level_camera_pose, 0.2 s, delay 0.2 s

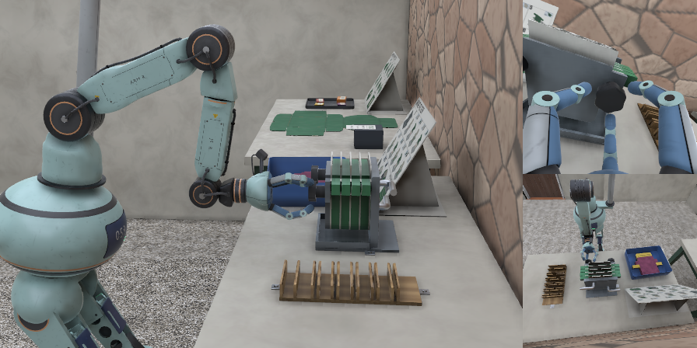R 107 489 1629, 99 -1 -11, -11 20 -97, 61, tips 0 -39 146, 34 19 147, -33 20 147. Base. Camera 1429, 0 26 96, 100 1 0
R527622657599499489489520403061t500500500i500500500m500500500 B500500500

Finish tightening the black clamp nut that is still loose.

R520622658599499489489520403062i500501500m499499500
